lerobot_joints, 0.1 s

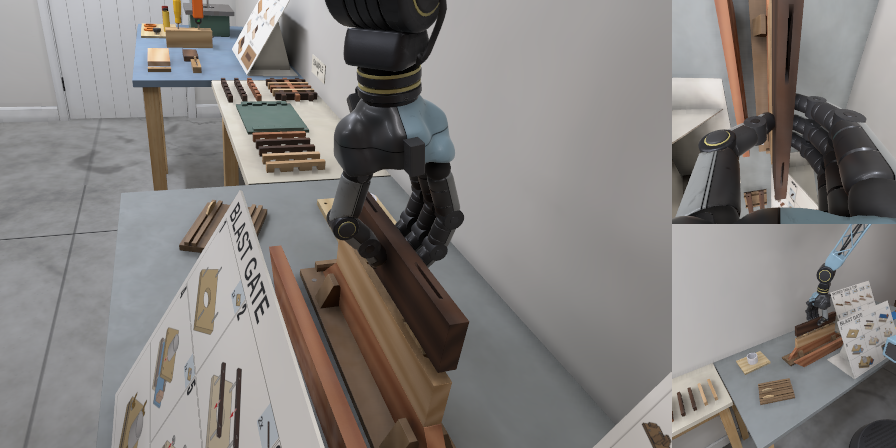R joints -18 28 12 121 -21 23 35, 593 270 997, 17 4 -98, 97 19 18, 14, tips 0 -23 175, 30 14 178, 0 15 177, -30 15 178. Torso joints 575. Camera 454 -214 1305, 12 86 -50, 99 -10 8
{"j1.pos": -17.8, "j2.pos": 28.0, "j3.pos": 12.2, "j4.pos": 120.6, "j5.pos": -20.9, "j6.pos": 23.4, "j7.pos": 35.4, "grip.pos": 9, "thumb_x.pos": 0.0, "thumb_y.pos": -22.6, "thumb_z.pos": 175.2, "index_x.pos": 30.3, "index_y.pos": 14.5, "index_z.pos": 177.9, "middle_x.pos": 0.0, "middle_y.pos": 15.0, "middle_z.pos": 177.0, "ring_x.pos": -30.3, "ring_y.pos": 15.0, "ring_z.pos": 177.6, "t1.pos": 574.6}

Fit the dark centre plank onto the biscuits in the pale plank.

{"j1.pos": -18.2, "j2.pos": 28.4, "j3.pos": 11.8, "j4.pos": 120.7, "j5.pos": -21.3, "j6.pos": 22.7, "j7.pos": 35.8, "grip.pos": 0, "thumb_x.pos": 0.0, "thumb_y.pos": 3.5, "thumb_z.pos": 163.4, "index_x.pos": 30.3, "index_y.pos": 0.4, "index_z.pos": 172.2, "middle_x.pos": 0.0, "middle_y.pos": 2.7, "middle_z.pos": 172.3, "ring_x.pos": -30.3, "ring_y.pos": 0.4, "ring_z.pos": 171.8, "t1.pos": 574.7}
